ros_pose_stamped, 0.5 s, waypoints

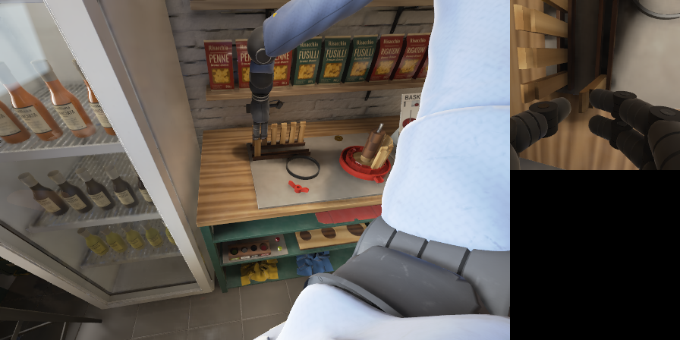R 719 -482 161, 21 -11 -97, -87 44 -24, 19, tips 0 -38 177, 15 3 174, -15 4 173. Base. Camera 124 -55 638, 60 -41 -68, -57 -82 0
pose: {position: {x: 0.7186, y: -0.4819, z: 0.1612}, orientation: {x: -0.520, y: 0.846, z: -0.105, w: 0.062}}
gripper: {position: 0.0190}
thumb: {thumb_x: 0.0000, thumb_y: -0.0377, thumb_z: 0.1772}
index: {index_x: 0.0152, index_y: 0.0035, index_z: 0.1737}
middle: {middle_x: -0.0152, middle_y: 0.0042, middle_z: 0.1735}
base: {forward: 0.0000, left: 0.0000, turn_left: 0.000}

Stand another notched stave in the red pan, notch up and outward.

pose: {position: {x: 0.7188, y: -0.4827, z: 0.1159}, orientation: {x: -0.520, y: 0.845, z: -0.111, w: 0.064}}
thumb: {thumb_x: 0.0000, thumb_y: -0.0375, thumb_z: 0.1771}
index: {index_x: 0.0152, index_y: 0.0034, index_z: 0.1737}
middle: {middle_x: -0.0152, middle_y: 0.0041, middle_z: 0.1735}
